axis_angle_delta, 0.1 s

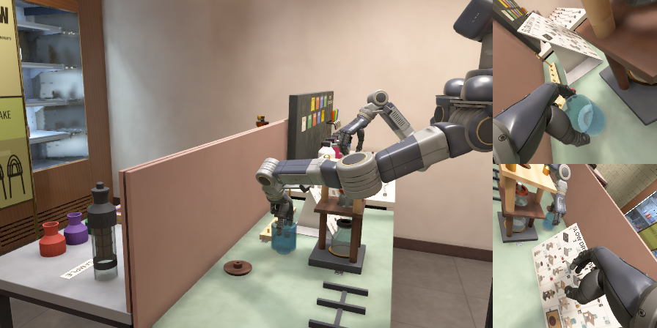R 417 -296 293, 0 0 -100, 76 65 1, 35, tips 15 22 125, 24 72 125, 6 71 126, -10 40 65, -21 40 59. L 581 80 91, 0 0 -100, 3 100 0, 80, tips 15 1 125, 24 -95 126, 6 -95 125, -10 -40 66, -21 -40 59. Base. Camera 263 1254 559, 35 -91 -21, -93 -36 1

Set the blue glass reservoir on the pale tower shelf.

right position: 0.0 0.0 0.0; gripper: 3.4; thumb: 0.0 -0.1 0.0; index: 0.0 0.0 0.0; middle: 0.0 0.0 0.0; ring: 0.0 0.0 0.0; little: 0.0 0.0 0.0
left position: 0.0 0.0 0.0; gripper: 6.2; thumb: 0.2 -3.5 -0.2; index: -0.1 1.7 0.1; middle: 0.0 1.6 -0.1; ring: 0.0 0.0 -0.3; little: 0.0 0.0 -0.3
base: 0.0 0.0 0.0
